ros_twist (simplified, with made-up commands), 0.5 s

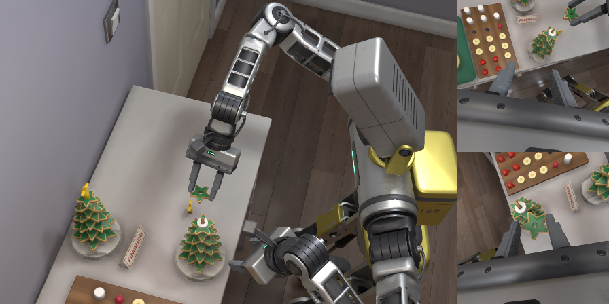R 463 57 258, 23 52 -82, 92 -40 0, 42. L 375 258 359, 43 -38 -82, -66 -75 0, 55. Base. Camera 483 806 1564, -5 -55 -84, -100 0 6

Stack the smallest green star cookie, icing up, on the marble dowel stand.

right_twist: {linear: {x: -0.011, y: 0.098, z: -0.012}, angular: {x: 0.00, y: 0.01, z: 0.12}}
right_gripper: {position: 0.040}
left_twist: {linear: {x: 0.000, y: 0.000, z: 0.000}, angular: {x: 0.00, y: 0.00, z: 0.00}}
left_gripper: {position: 0.055}
cmd_vel: {linear: {x: 0.000, y: 0.000}, angular: {z: 0.000}}
